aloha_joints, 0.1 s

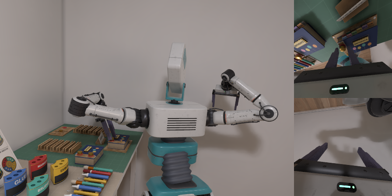R joints 73 135 5 134 -44 109 -120, 152 -391 287, 46 -32 -82, 58 81 1, 128. L joints 52 114 -45 131 133 -96 -107, 179 346 79, -29 -35 -89, 77 -64 0, 36. Torso joints 211. Base. Camera -1095 462 561, 95 -24 -17, -23 -97 6
[0.910, 1.990, -0.788, 2.279, 2.319, -1.676, -1.870, 0.28, 1.267, 2.355, 0.086, 2.344, -0.771, 1.905, -2.101, 1.00, 0.211, 0.000, 0.000, 0.000]

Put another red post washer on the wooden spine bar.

[0.913, 1.991, -0.777, 2.278, 2.328, -1.686, -1.864, 0.28, 1.268, 2.355, 0.086, 2.345, -0.771, 1.905, -2.101, 1.00, 0.211, 0.000, 0.000, 0.000]
